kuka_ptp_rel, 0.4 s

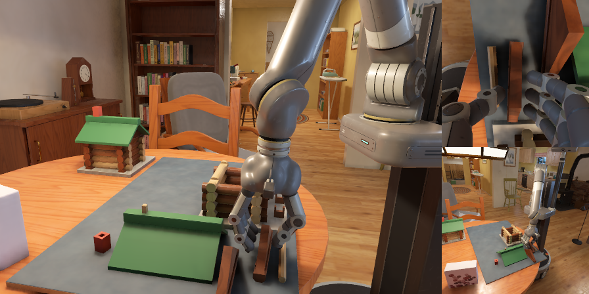R joints -36 32 0 120 -11 32 48, 443 269 63, 4 -1 -100, 96 -29 4, 30, tips 0 -28 176, 30 26 178, 0 26 178, -30 25 178. Torso joints 731. Base. Camera 566 832 404, -6 -96 -27, -100 5 2

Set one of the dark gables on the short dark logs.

PTP_REL {A1 -0.02, A2 0.12, A3 0.00, A4 -0.06, A5 0.01, A6 -0.06, A7 0.04}
GRIP(7.3)
SET_thumb({thumb_x 0.0, thumb_y 12.2, thumb_z 0.1})
SET_index({index_x 0.0, index_y -12.4, index_z 0.1})
SET_middle({middle_x 0.0, middle_y -12.9, middle_z 0.0})
SET_ring({ring_x 0.0, ring_y -12.0, ring_z 0.1})
